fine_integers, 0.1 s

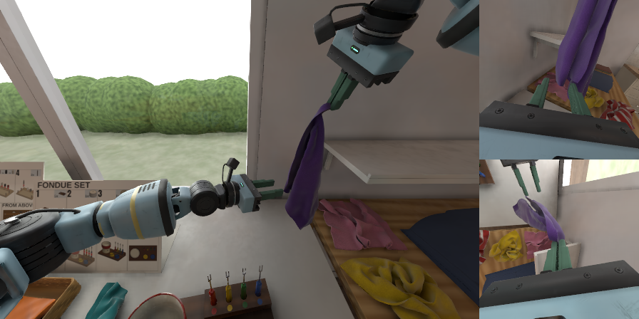R 557 -207 518, 48 0 -88, 84 29 46, 2. L 570 -103 274, 33 -93 -12, -94 -34 1, 39. Base. Head 0 29. Camera 193 0 576, 88 0 -48, 0 -100 0
55705,-20689,51844,16085,21748,4100,176,56988,-10304,27440,15663,-10909,13749,3868,0,0,0,1,4995

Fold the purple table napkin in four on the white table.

55706,-20692,51844,16072,21752,4106,0,57348,-11420,27180,15672,-10921,13753,3568,-9,9,0,31,5002
